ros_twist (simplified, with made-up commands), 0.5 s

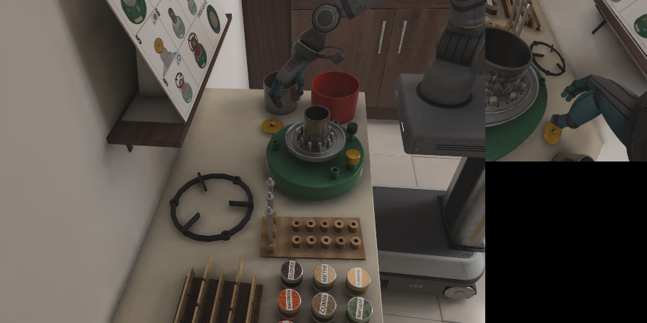R 492 184 158, -1 0 -100, 85 52 -1, 38, tips 13 15 104, 20 65 105, 5 65 105. Base. Camera 427 1001 775, 17 -68 -71, -98 -16 -9

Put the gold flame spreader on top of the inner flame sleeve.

twist: {linear: {x: 0.081, y: -0.097, z: -0.176}, angular: {x: 0.01, y: 0.00, z: -0.28}}
gripper: {position: 0.028}
thumb: {thumb_x: 0.000, thumb_y: 0.006, thumb_z: 0.001}
index: {index_x: 0.000, index_y: -0.003, index_z: 0.001}
middle: {middle_x: 0.000, middle_y: -0.003, middle_z: 0.001}
cmd_vel: {linear: {x: 0.000, y: 0.000}, angular: {z: 0.000}}
